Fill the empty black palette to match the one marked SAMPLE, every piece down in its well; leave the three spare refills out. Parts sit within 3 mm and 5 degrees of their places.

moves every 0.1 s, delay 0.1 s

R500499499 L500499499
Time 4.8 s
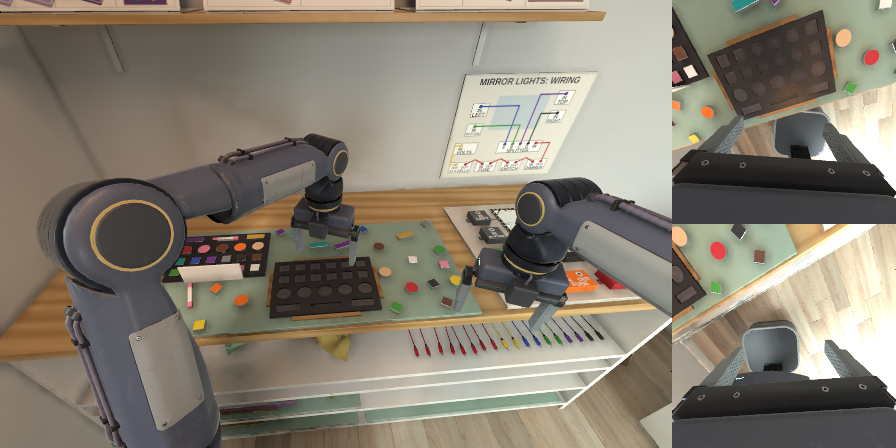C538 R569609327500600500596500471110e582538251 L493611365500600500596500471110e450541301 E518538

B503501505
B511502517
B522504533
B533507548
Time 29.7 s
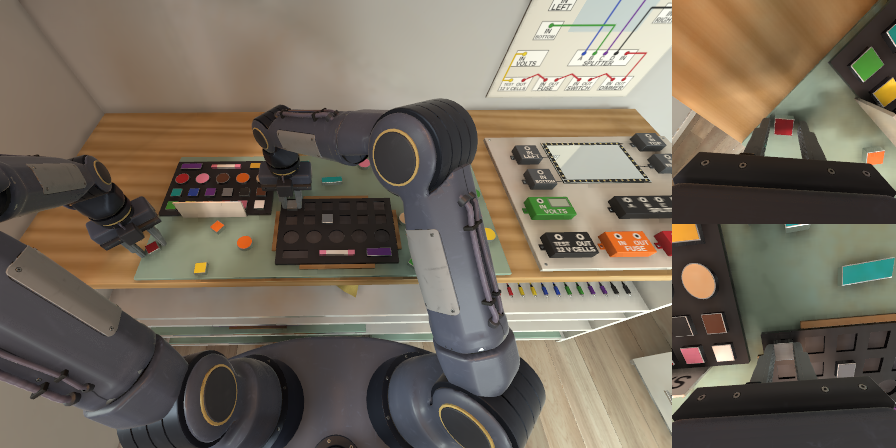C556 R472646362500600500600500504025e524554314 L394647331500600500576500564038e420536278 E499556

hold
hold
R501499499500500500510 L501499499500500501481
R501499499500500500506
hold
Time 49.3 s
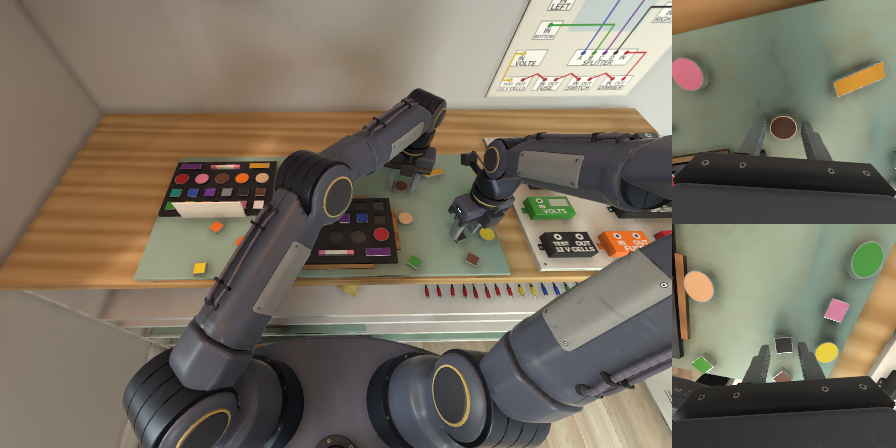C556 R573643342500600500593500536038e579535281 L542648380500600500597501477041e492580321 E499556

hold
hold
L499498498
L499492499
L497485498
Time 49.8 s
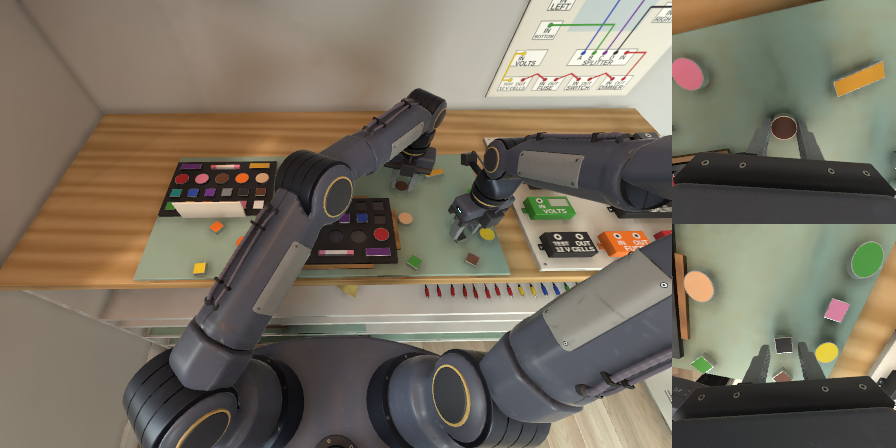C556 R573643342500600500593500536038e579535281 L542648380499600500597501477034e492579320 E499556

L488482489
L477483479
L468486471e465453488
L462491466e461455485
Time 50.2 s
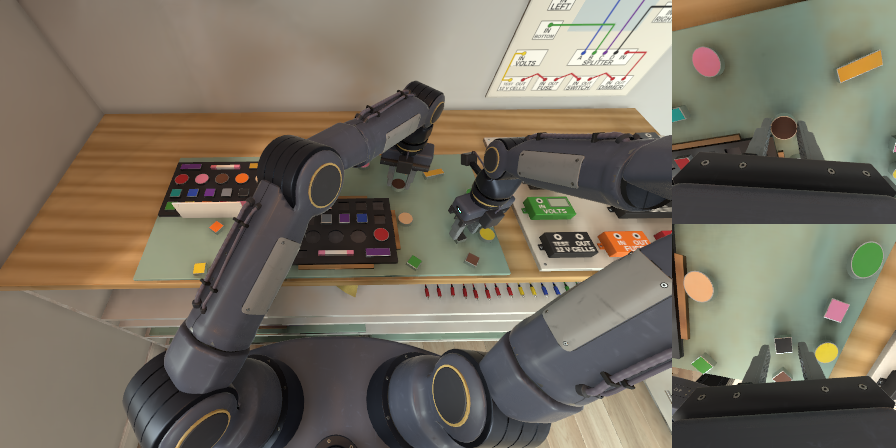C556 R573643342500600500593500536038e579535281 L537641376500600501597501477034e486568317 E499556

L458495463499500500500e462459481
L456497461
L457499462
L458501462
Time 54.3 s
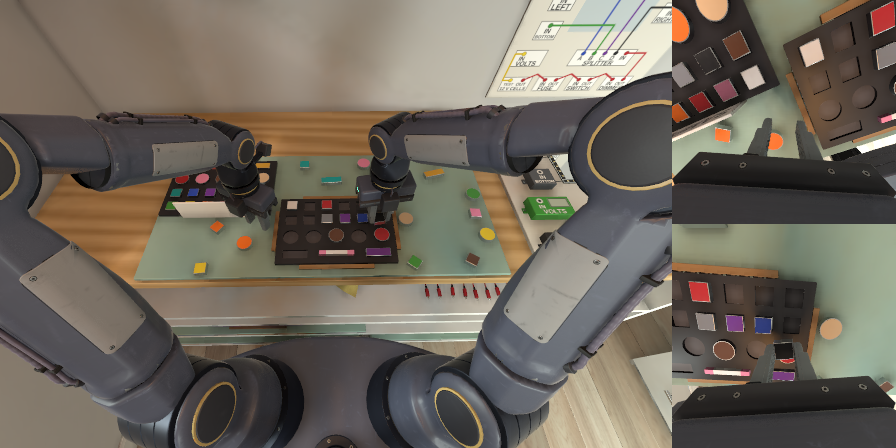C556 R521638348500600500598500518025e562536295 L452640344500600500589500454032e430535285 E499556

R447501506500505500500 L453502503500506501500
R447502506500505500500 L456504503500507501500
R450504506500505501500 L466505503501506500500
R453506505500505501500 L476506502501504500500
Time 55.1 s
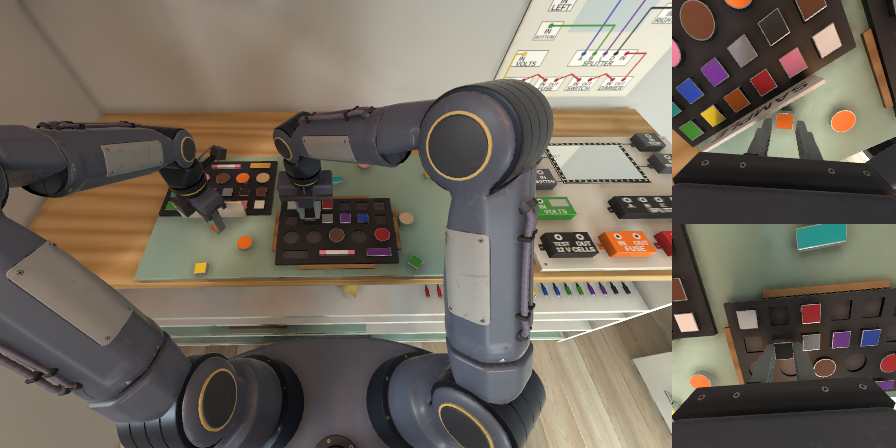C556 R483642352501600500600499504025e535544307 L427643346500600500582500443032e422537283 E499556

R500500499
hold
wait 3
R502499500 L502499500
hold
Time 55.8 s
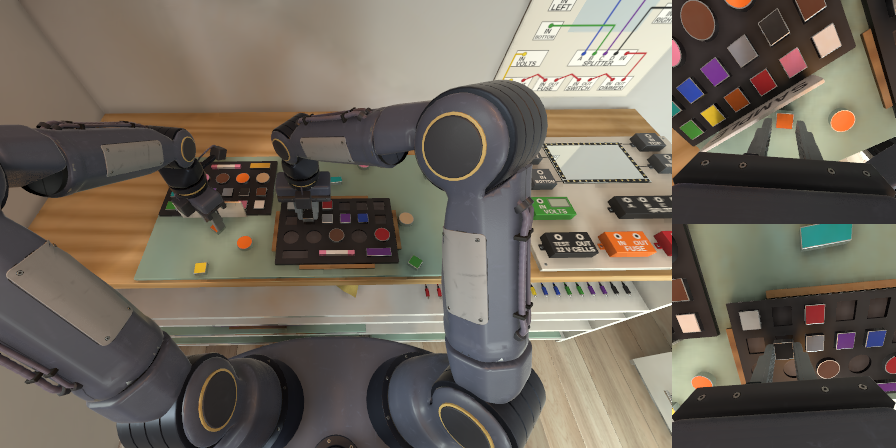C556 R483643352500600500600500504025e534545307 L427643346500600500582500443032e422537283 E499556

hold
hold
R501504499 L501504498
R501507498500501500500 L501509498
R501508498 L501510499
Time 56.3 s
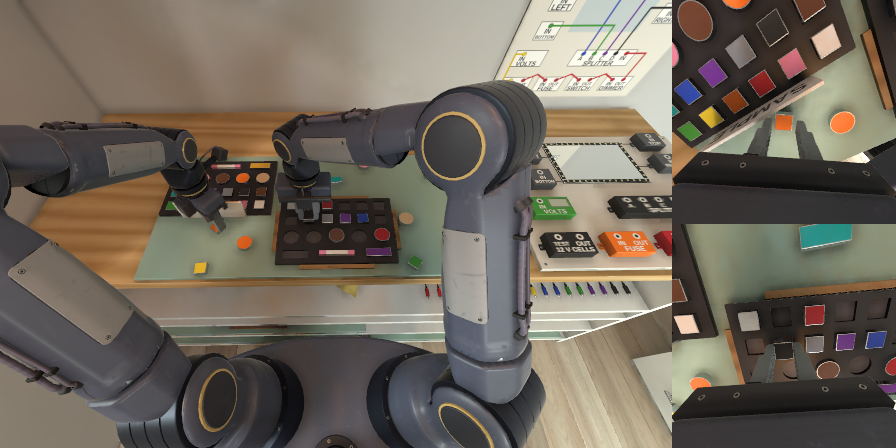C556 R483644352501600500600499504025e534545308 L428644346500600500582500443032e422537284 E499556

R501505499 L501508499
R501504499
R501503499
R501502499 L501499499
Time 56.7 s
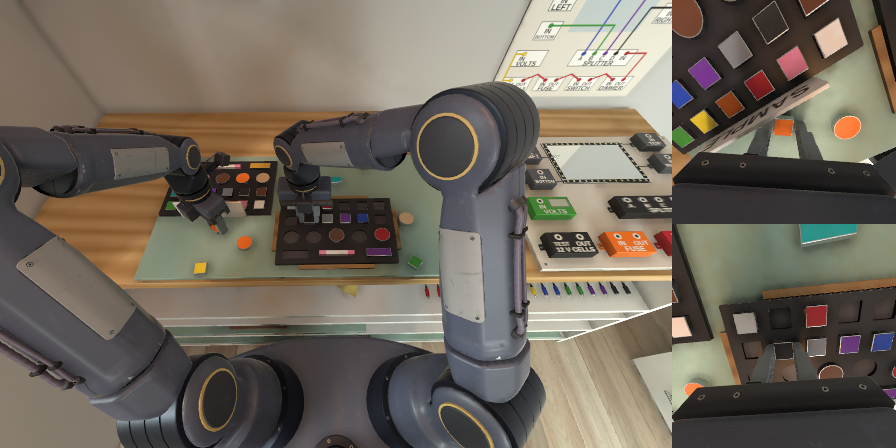C556 R483646352501600500600499503025e533546308 L428647346500600500582500443032e422538286 E499556

hold
hold
R501500499500500500510 L500500499500500500486
R501500499500500500506
L501499499
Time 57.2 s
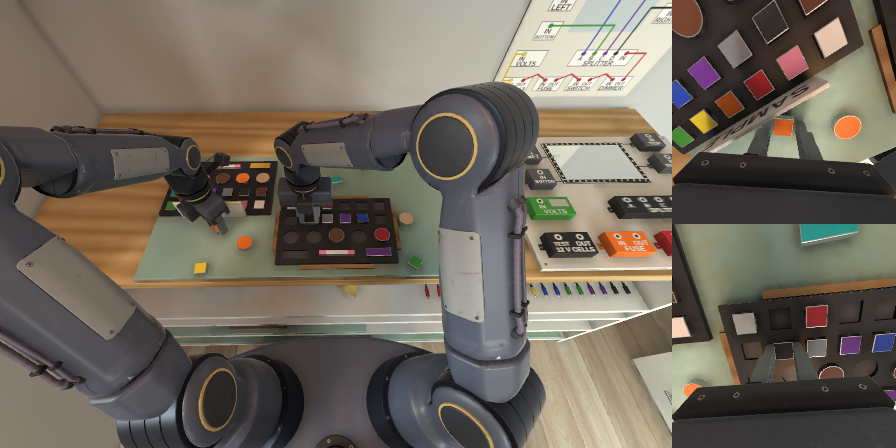C556 R483647352500600500600500503025e533546308 L428648346500600500582500443032e422538286 E499556

hold
hold
hold
R500496500 L500495500
R500489500 L500488500
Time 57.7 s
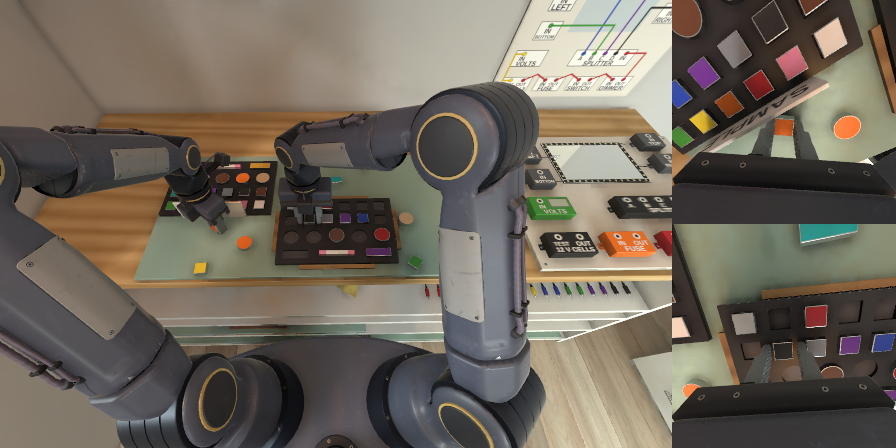C556 R483647352500600500600500503035e533546308 L428647346500600500582500443025e422538286 E499556

R507484496500503501500 L509483499500497500500
R521485489500509501500 L523481498500492500500
R535490483500513500507 L537483498500490500500
R543493480500514500500 L548487499500489500500
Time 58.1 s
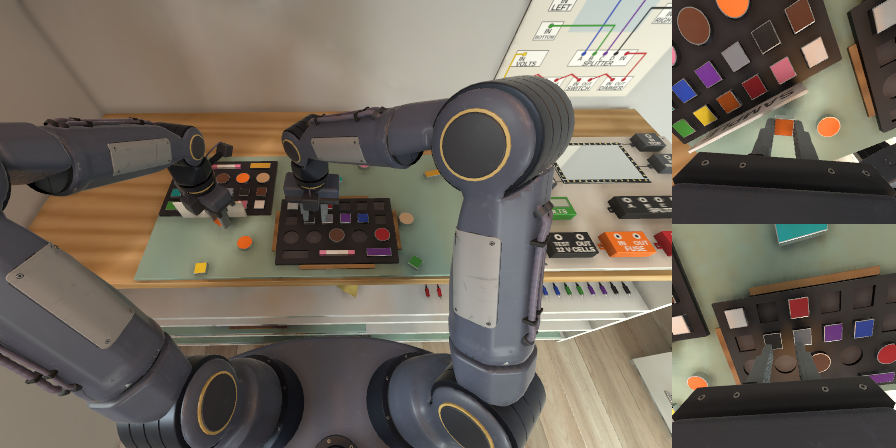C556 R489641349500600500600500494031e537543305 L434641346500600500586500449025e423537283 E499556

R548496478500514500500 L554490502500489500500
R549497477500514500500 L556492504500489500500
R549498476500514499500 L555493507500489499500
R549499476500514499500 L555495509500489499500
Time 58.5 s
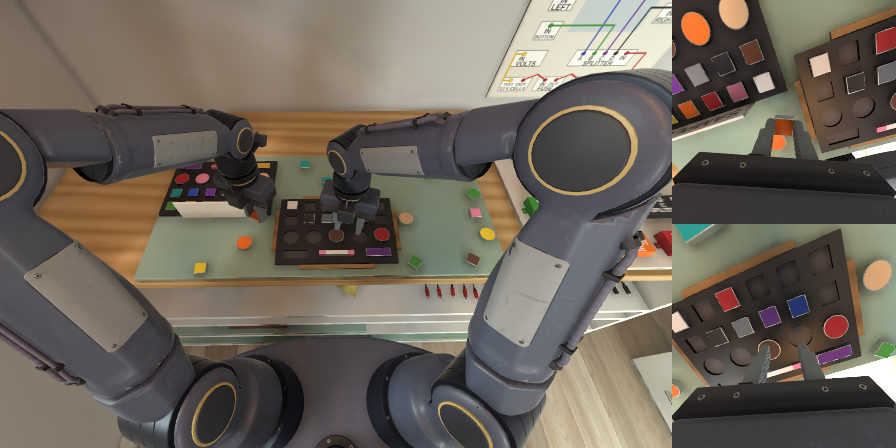C556 R509640341499600500596501473038e550535295 L457637348500600500593500464025e430536286 E499556

R548500477500514500500 L554497510500489500500
R549501477499514500500 L555498512501488500500
R546503478499513500500 L552500514501489500500
R542504480500513499500 L551502516500489499500
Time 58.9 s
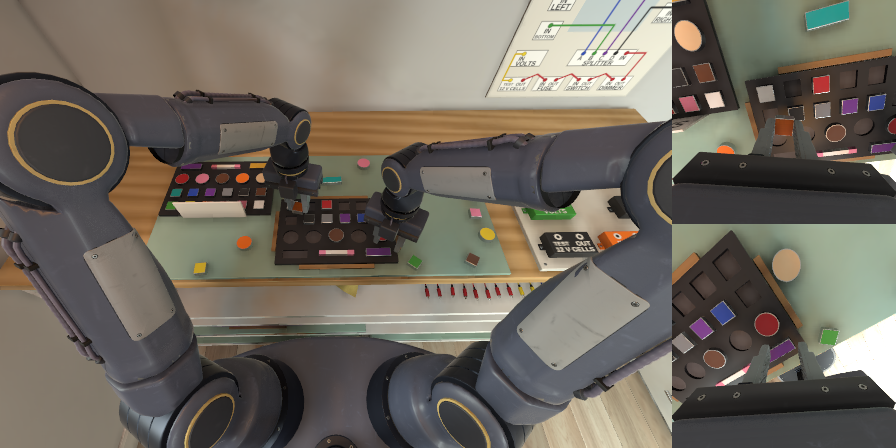C556 R530640331499600500589501454038e563531283 L480636354499600500598501481025e442538295 E499556

R535505483500513499500 L550505517500489499500
R524506488500510499500 L545509517501489500500
R513505493500506500500 L534512514501490500500
R505502496500502500500 L521514510501492499500
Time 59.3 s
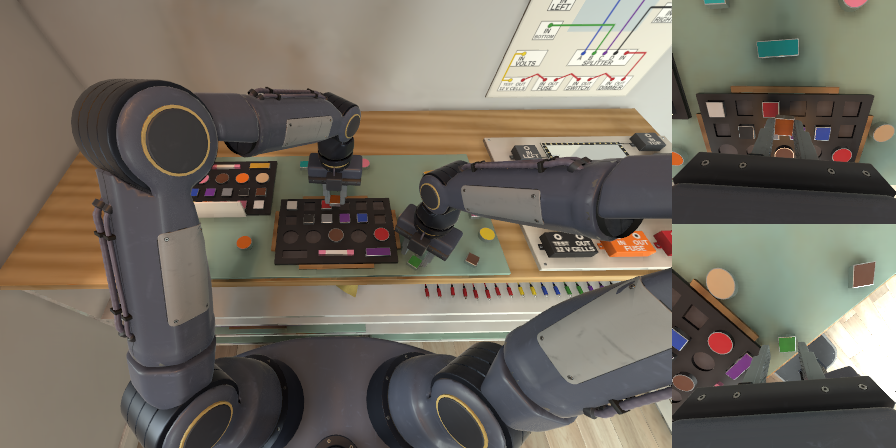C556 R544643325500600500580500440038e570531275 L501639361499600500600501498025e457544305 E499556

L509511505501495499500
L502505501
hold
hold
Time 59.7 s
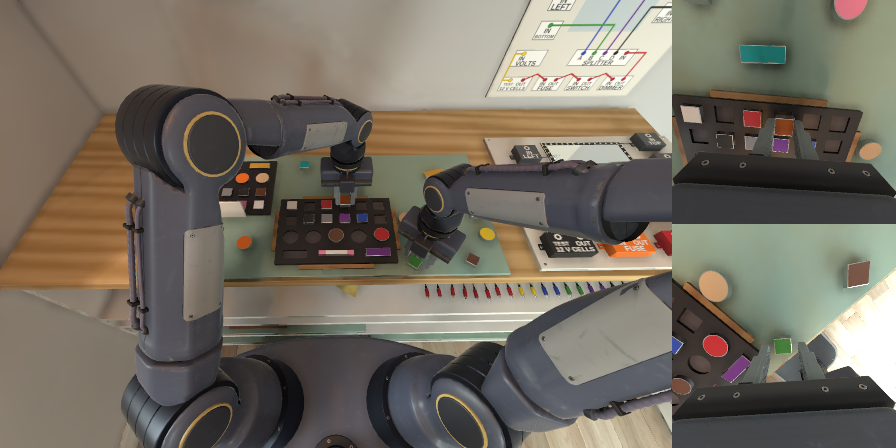C556 R544643325500600500579500439038e571531274 L505643364500600500600500504025e462547308 E499556

hold
R499499500
R498499500 L498499500
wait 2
R499500499 L499499499
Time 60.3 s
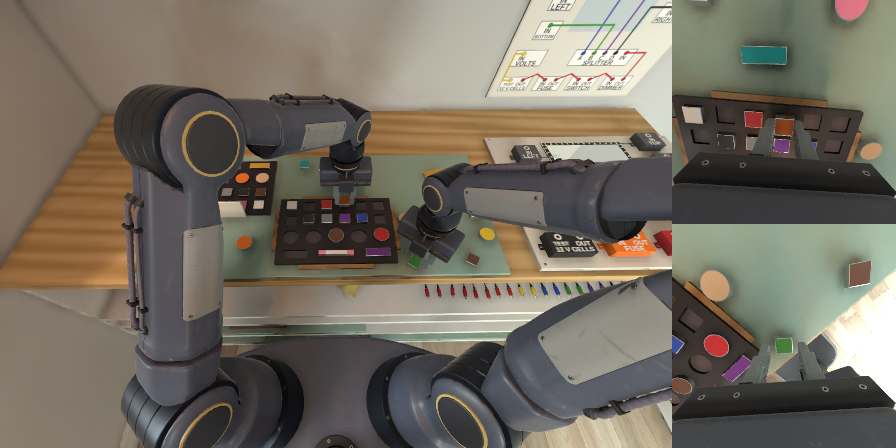C556 R544643325500600500579500439038e571531274 L504643364500600500600500504025e462547308 E499556

hold
L499500499
R499504499 L500503499
R499508499 L500507498
R500510499 L499508499
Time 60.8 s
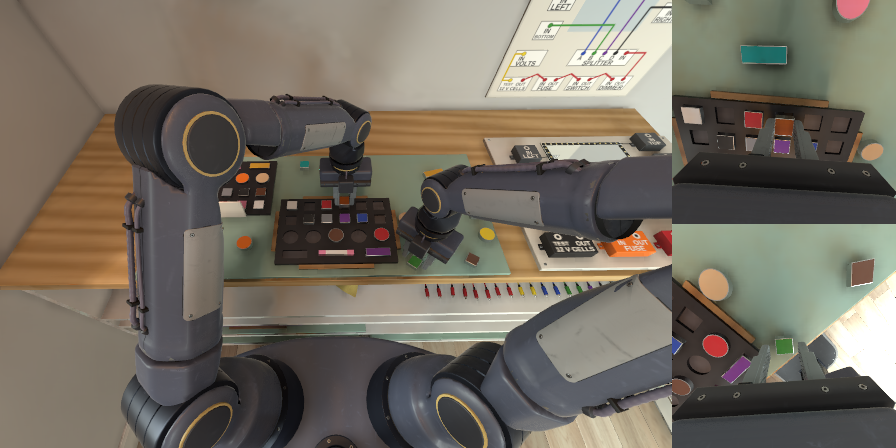C556 R544645325500600500579500439038e570531275 L504644364500600500600500504025e462547309 E499556

R500508499 L499506499
R500505499 L500504499500501500500
L500503499
hold
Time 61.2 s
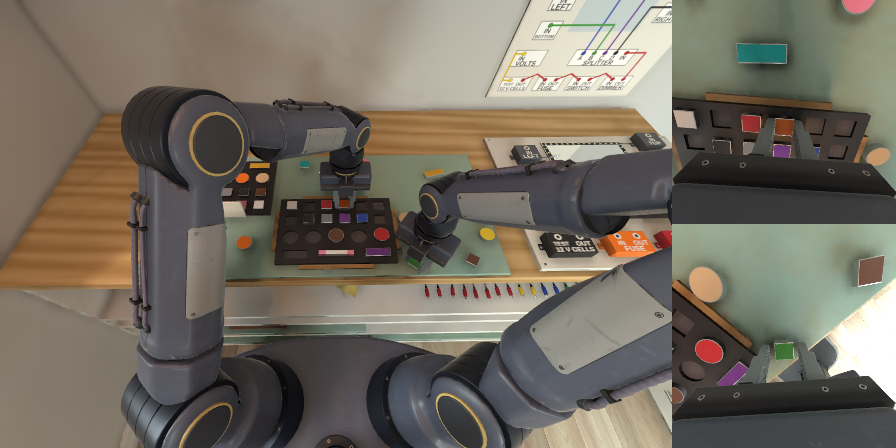C556 R544648325500600500579500439038e569531278 L504646364500600500600500503025e463548309 E499556

L499500499
hold
R499499499
R499499499500500500481 L499500499500500500510
L500500499500500500506
hold
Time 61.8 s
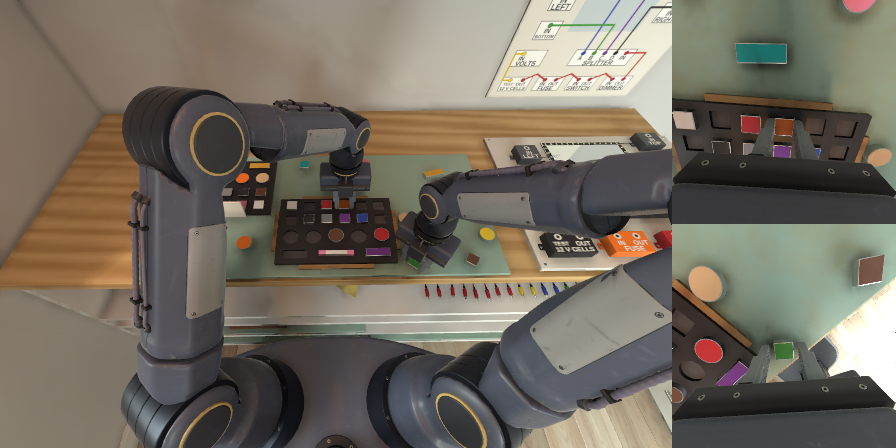C556 R544648325500600500579500439038e569531278 L504647364500600500600500503027e463548310 E499556

hold
hold
hold
R500498499 L499498499
R500492499500500500493 L499492499
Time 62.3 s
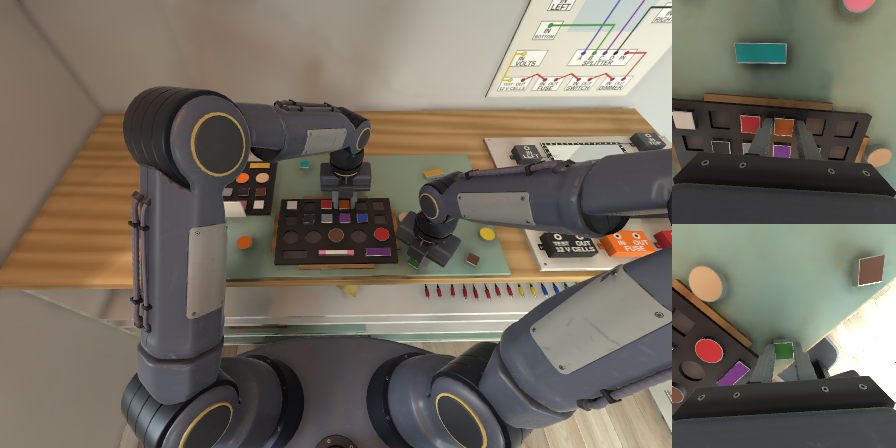C556 R544648325500600500579500439025e569531278 L504647364500600500600500503031e463549310 E499556

R499486501500499500504 L498486501
R495484509500493500500 L491485511500499500500
R491485519500487500500 L481488524500499500507
R487489528500484499500 L473493535500499500500
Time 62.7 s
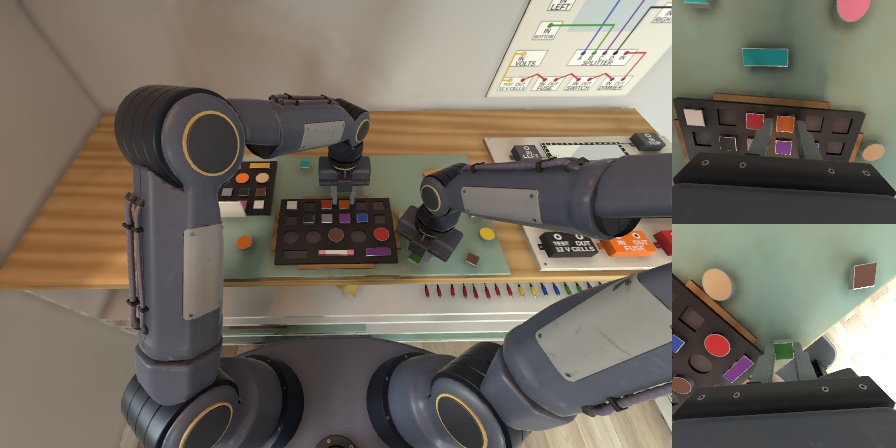C556 R543643327500600500582500443025e570531276 L502642366500600500600500503031e461548309 E499556

R484492534500484499500 L469496540500499500500
R482495538500483500500 L466498542500498500500
R483498538500484501500 L467500541
R484500538501484500500 L469501540501499500500
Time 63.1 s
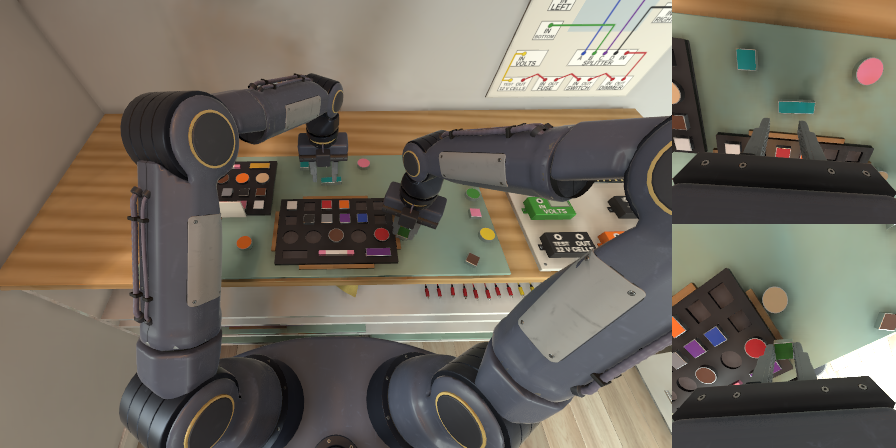C556 R537639341500600499593499464025e565533286 L490640382500600500600500505038e457554316 E499556

R484501537501483500500 L473503536501499500500
R484502535501483500500 L480505525
R486504532500484500500 L487507516500499500500
R490506522500487500500 L494504507
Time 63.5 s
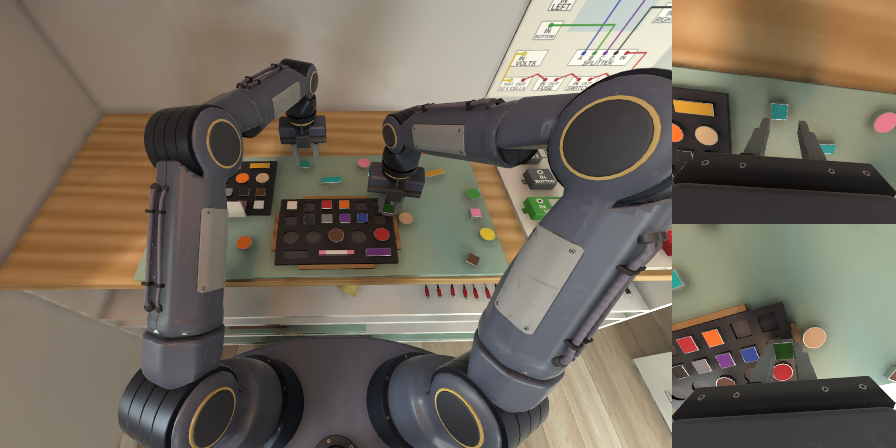C556 R529640357500600500599500489025e559538299 L478642397500600500600500507038e455564324 E499556

R494507513501491500500 L498501502
R497504505501495500500
hold
hold
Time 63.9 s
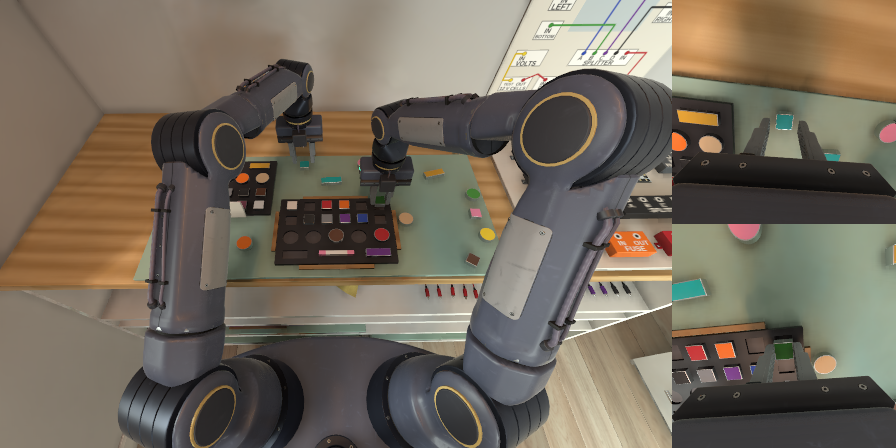C556 R526643364500600500600500503025e556542305 L476643399500600500600500507038e454566326 E499556

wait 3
R501499499
L501499499
hold
hold
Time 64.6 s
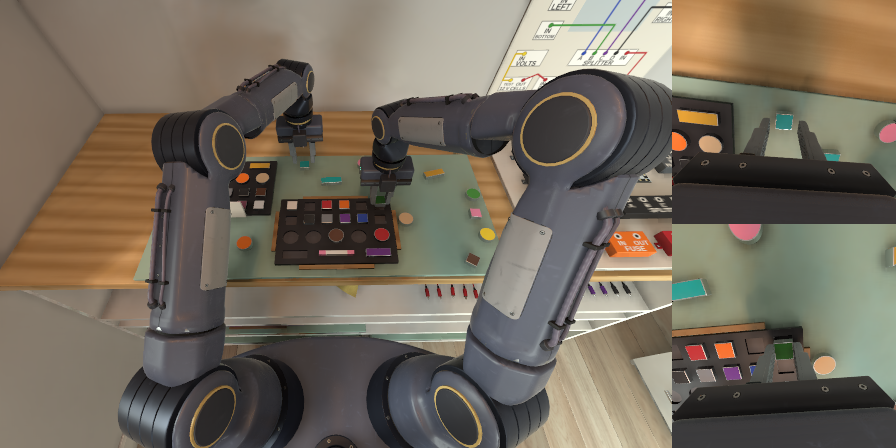C556 R526643364500600500600500504025e556542305 L476643399500600500600500507038e455566326 E499556

hold
R499503499 L500504498
R499507499 L500508498500499500500
R500508499 L499510499
R500506499 L499509499
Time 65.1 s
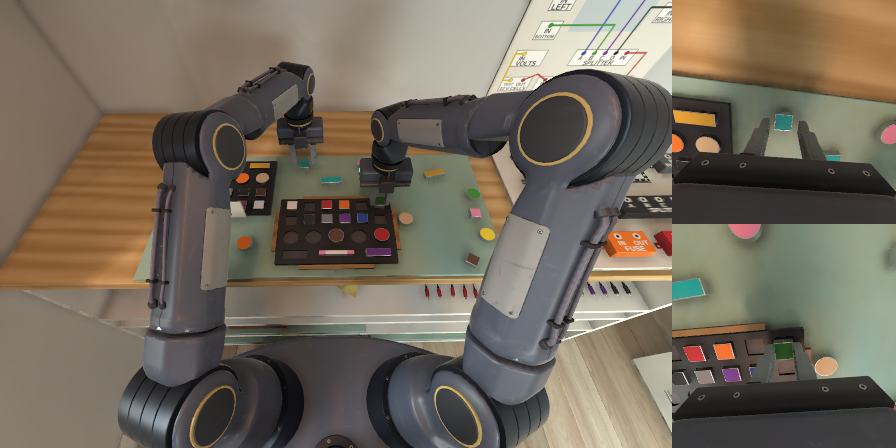C556 R526644364500600500600500504025e556542306 L476645399500600500600500508038e455567326 E499556

R500504499 L500505499
R500503499
hold
hold
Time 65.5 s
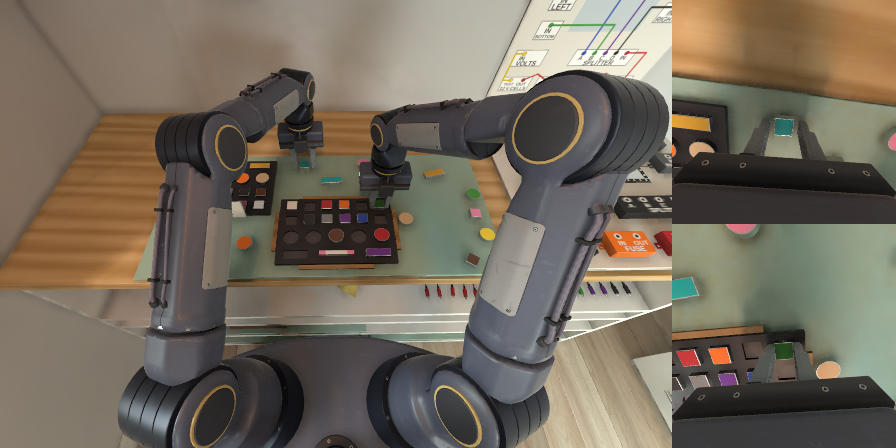C556 R526647364500600500600500504025e556543307 L476648399500600500600500508038e455568326 E499556

R500500499500501500510 L500499499501500500480
R500500499500501500506
hold
hold
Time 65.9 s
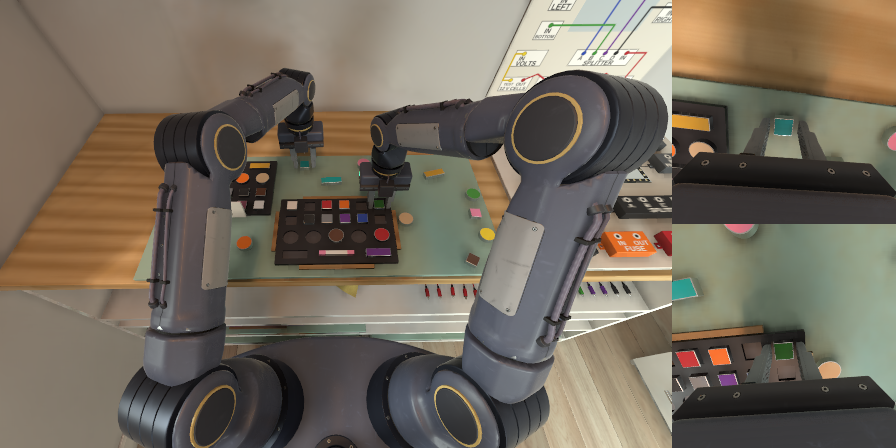C556 R526647364500600500600500503035e556543307 L476648399500600500600500508034e455567326 E499556

hold
hold
R500498499 L499498499
R500492499 L499492499
R502486499 L502485497500500500504
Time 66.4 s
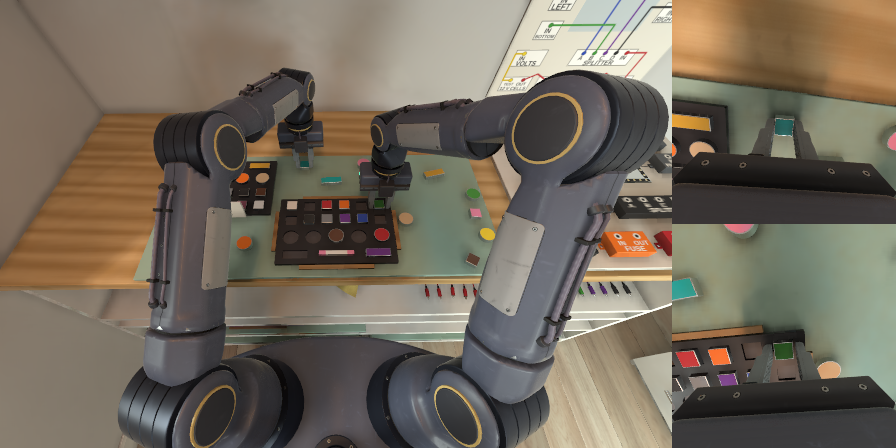C556 R526646364500600500600500503031e556543307 L476647399500600500600500508025e455567326 E499556

R513485498 L511482489
R526488497500501500507 L521484480500501500500
R538492495 L531488471
R544495494500501500500 L536491465500501500500
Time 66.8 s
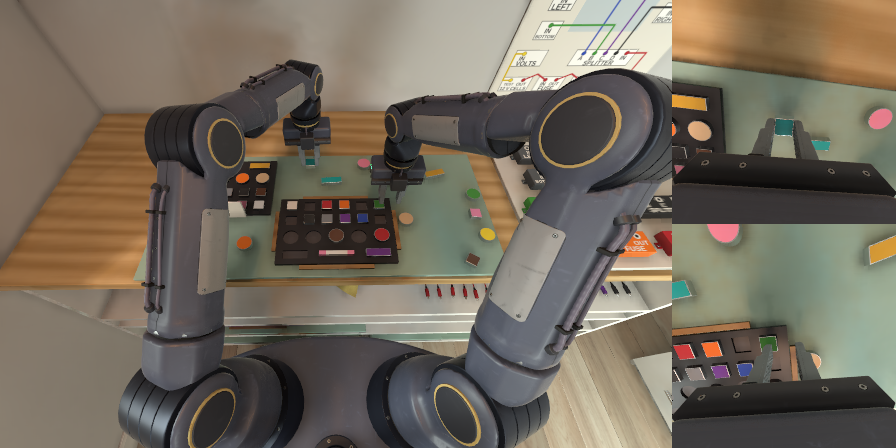C556 R534641363500600500600500502031e559540303 L483641393500600500600500507025e456562323 E499556

R547497495 L538494463
R547498495500501500500 L539496462499501500500
R546499495 L538498463499501500500
R546499494500501500500 L538499463
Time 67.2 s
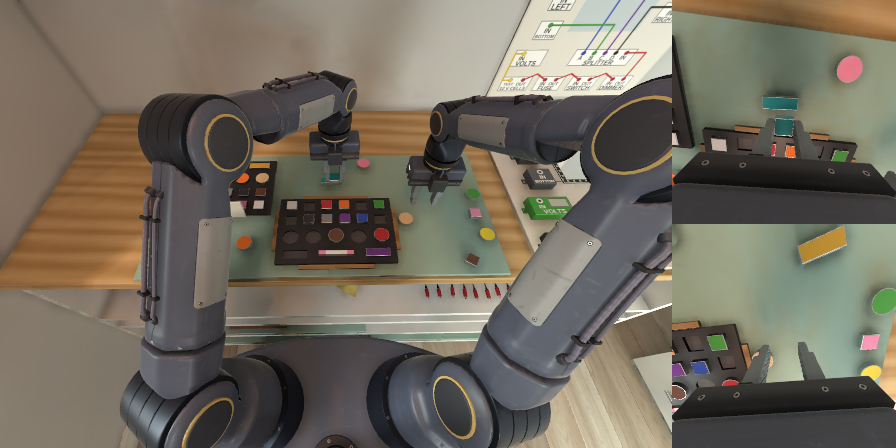C556 R554640362500600500600500501038e568539298 L500639378500600500600500506025e462553315 E499556

R547500494500502500500 L539501462500501499500
R547501495 L539502462
R544503495500501499500 L537503465500501500500
R539504495500501499500 L532505468500502500500
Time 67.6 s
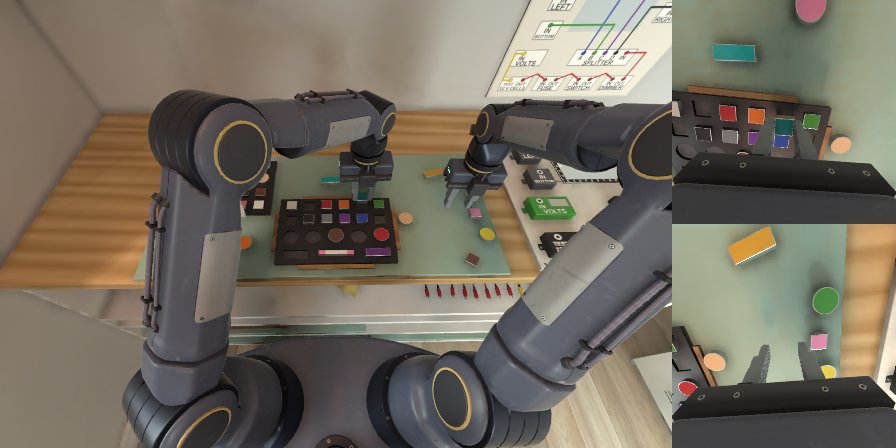C556 R575641360499600500600501499038e575539294 L517639362500600500600500505025e469549309 E499556

R528505496 L523507476
R517505498501501500500 L514507485
R507503499 L506505493
hold
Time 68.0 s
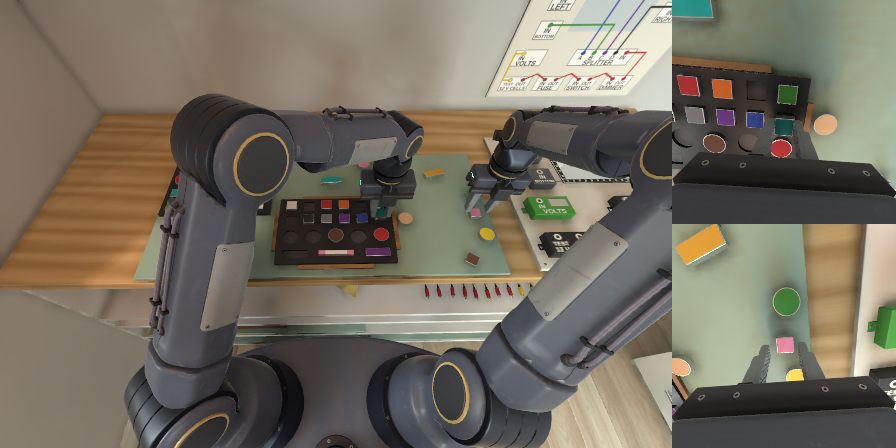C556 R586643359500600500600500497038e579540294 L526642354500600500600500504025e475549305 E499556

R499499499 L499499499
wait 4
R498499500 L499499500
hold
hold
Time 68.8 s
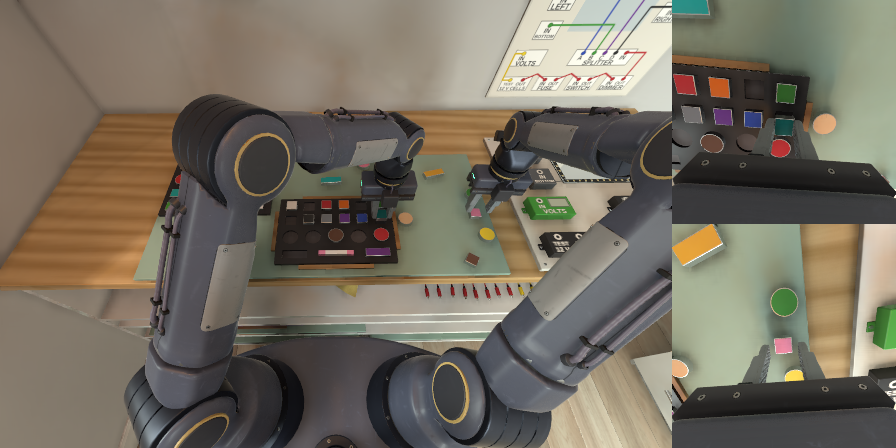C556 R586643359500600500600500497038e579541294 L526643354500600500600500503025e475549305 E499556

hold
R499503499 L498503499
R499508498 L498507498
R499510498 L499507499
R499508499 L500505499
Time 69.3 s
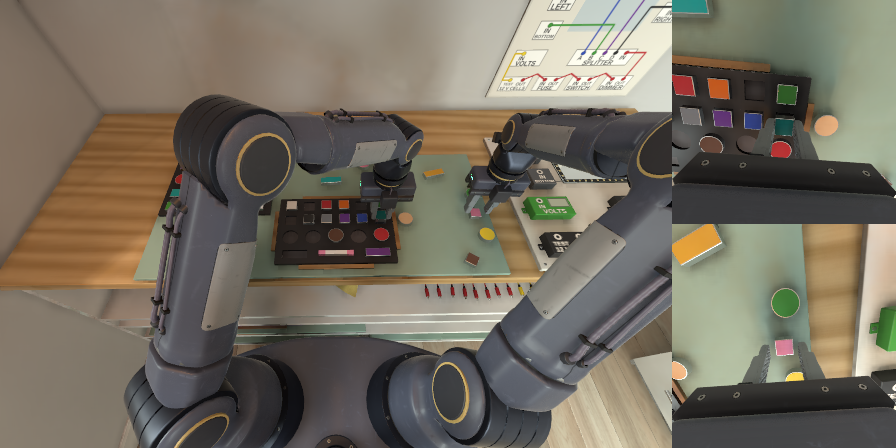C556 R586645359500600500600500497038e579541295 L526644354500600500600500503025e475549306 E499556

R499504499 L499504499
L499503499
L499502499
hold
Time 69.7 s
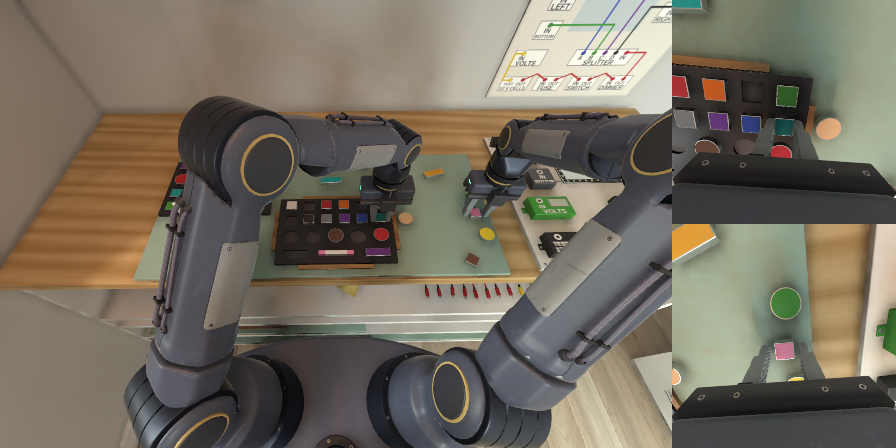C556 R586647359500600500600500497038e579542296 L526646354500600500600500504025e476550306 E499556

hold
R499499500500500500480 L499500499500500500510
L499500499500500500506
hold
hold
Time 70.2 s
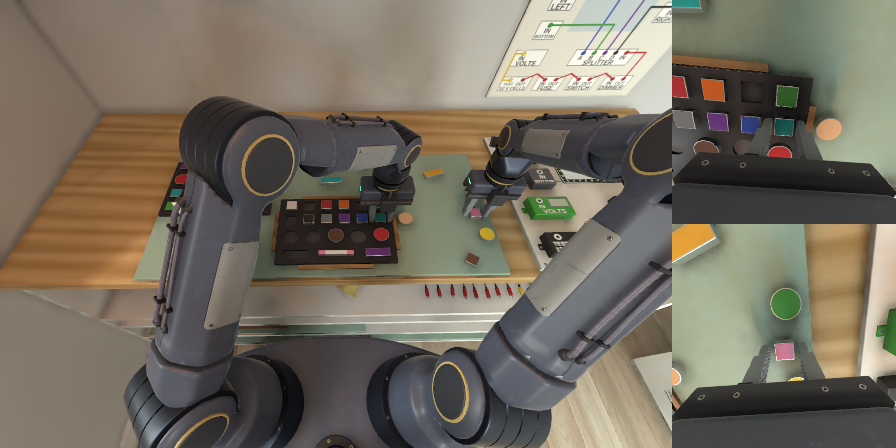C556 R586647360500600500600500497038e579542297 L526647354500600500600500504035e476550306 E499556

hold
hold
R500495499 L499495499
R500488499 L499488499
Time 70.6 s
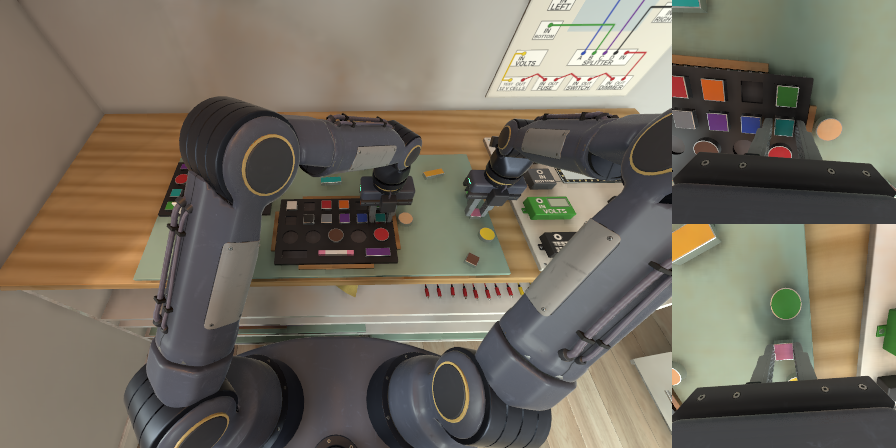C556 R586647359500600500600500497025e579542297 L526647354500600500600500504031e476550306 E499556

R491484499500500499504 L491484497500503500500
R477483500 L477486495500508500500
R463485501500499500500 L461490492500512500517
R452489502 L451493490500514500500
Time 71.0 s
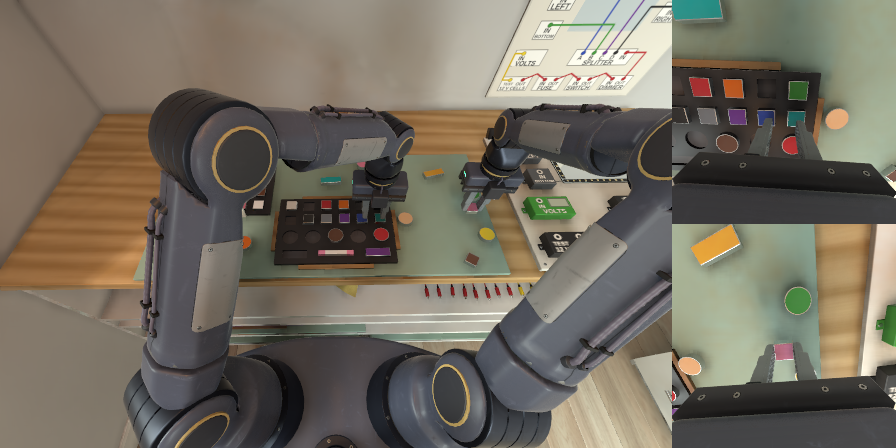C556 R579641360500600500600500497025e577540294 L519641352500600500600500495031e471546304 E499556

R447493502500499500500 L447495488500514500500
R446495502 L446496488500514500500
R445496501500499500500 L444497487500514500500
R445496501 L445499488500514500500
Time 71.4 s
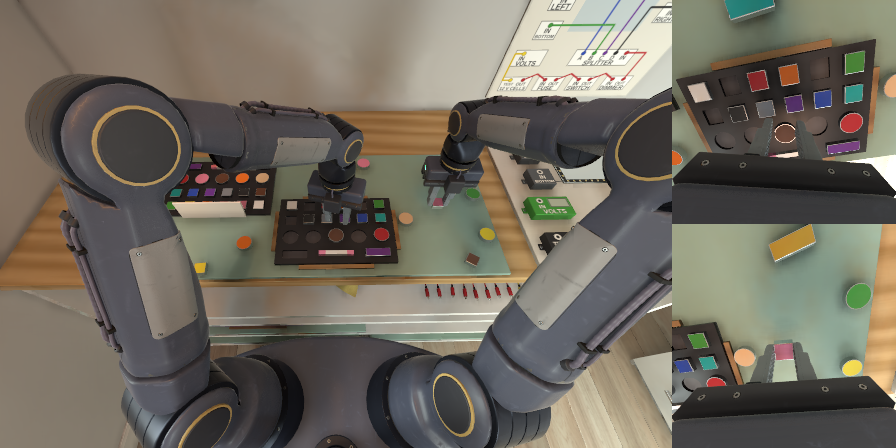C556 R557638360501600500600499499025e571538295 L497639347500600500597500474031e454539298 E499556

R445497502500499501500 L446500488500514501500
R446498503500499501500 L446500488500513501500
R446499502 L446500488500513500500
R446500502500499500500 L445501488500514500500
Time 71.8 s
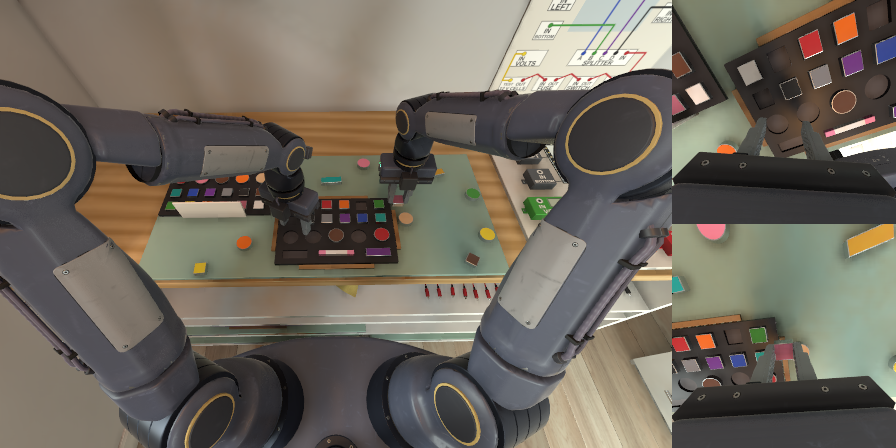C556 R533637361500600500600500500025e562538299 L473639342501600501589500455048e439535290 E499556

R445500502 L447503488500514501500
R446501502500499501500 L452505489500514501500
R446502502 L460506491499513501500
R446503502500499500500 L472506494499509501500
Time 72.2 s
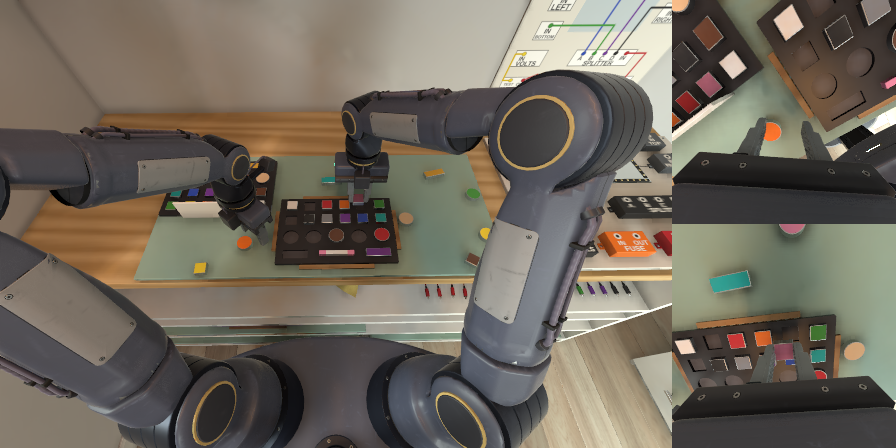C556 R510638362500600499600500501025e550541305 L451641337500600500578500437048e428534280 E499556

R449504502 L486505496500505500500
R452505501501499500500 L495502498
R461506501501499501500 L499500499500501501500
R474508501
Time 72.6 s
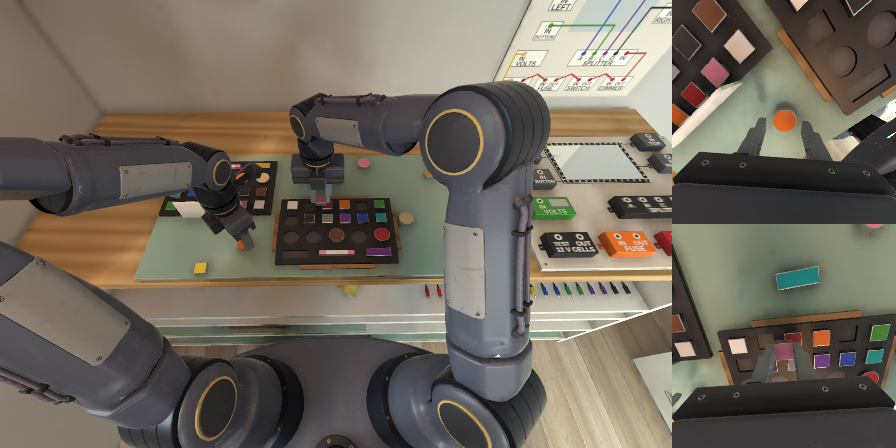C556 R488640363501600500600499503025e536546310 L446643335501600500573500432048e425534278 E499556

R486507500 L502499499500500500500
L501499499
R500500499
hold
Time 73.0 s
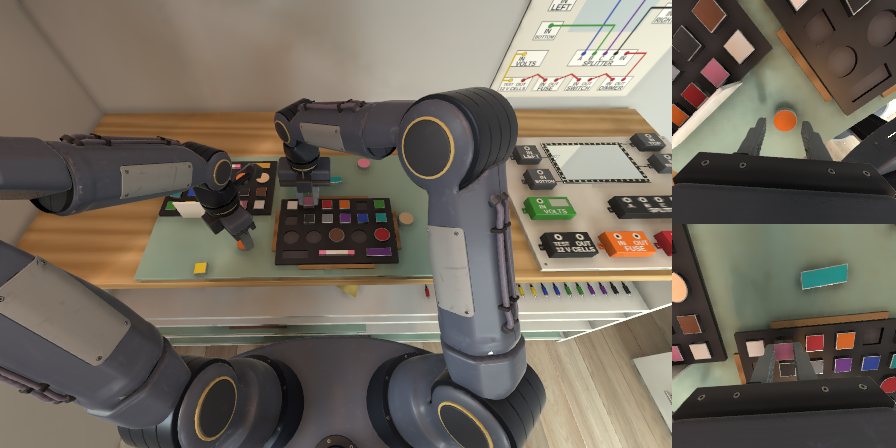C556 R482643363500600500600500503025e531549312 L446643335500600500573500431048e425534278 E499556

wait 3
R502499499 L502499499
hold
R502499499 L502500499
hold
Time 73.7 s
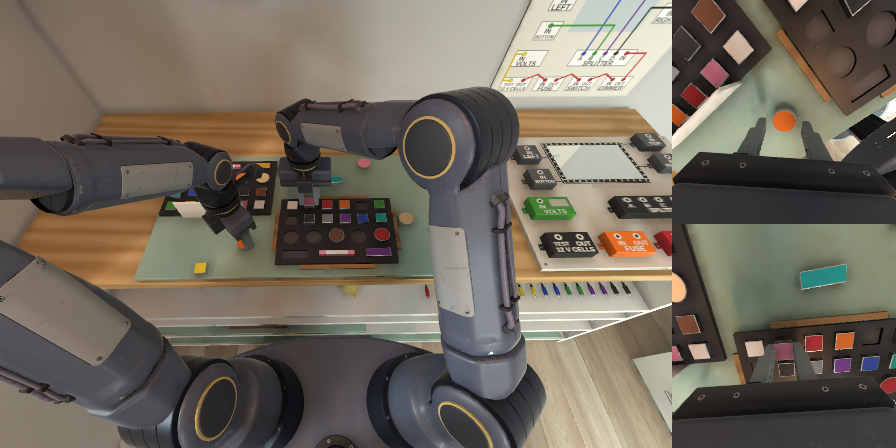C556 R483643363500600500600500503025e531549312 L446643335500600500573500432048e425534279 E499556

hold
R500503500500499500500 L501504499
R500506500 L501508498
R500507500 L501510499
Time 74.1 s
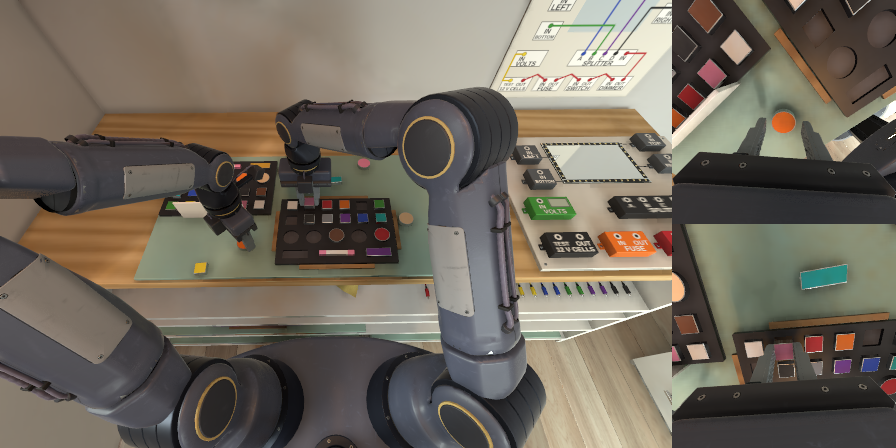C556 R483644363500600500600500504025e531550312 L446645335500600500573500431048e426534279 E499556

R501505499 L501508499
R501504499 L501504499
R501503499 L500501499
R501502499
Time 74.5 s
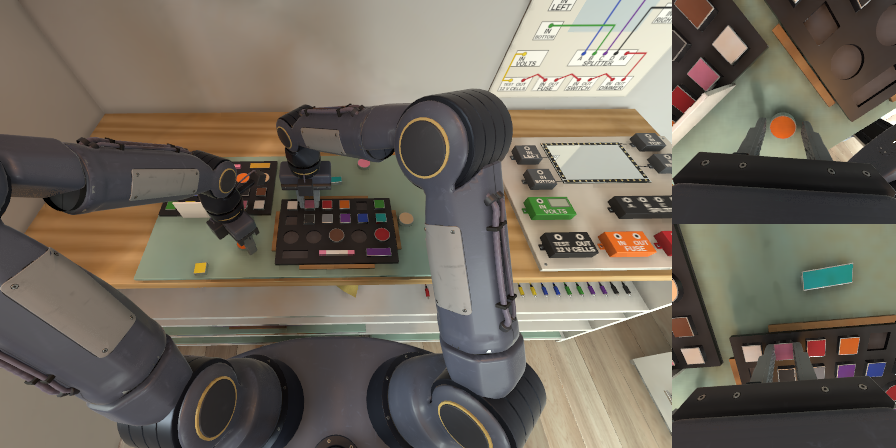C556 R483646363500600500600500504025e530550313 L447648335500600500573500431048e426535282 E499556

hold
hold
R501500499500500500510 L501499499500500500480
R501500499500500500506
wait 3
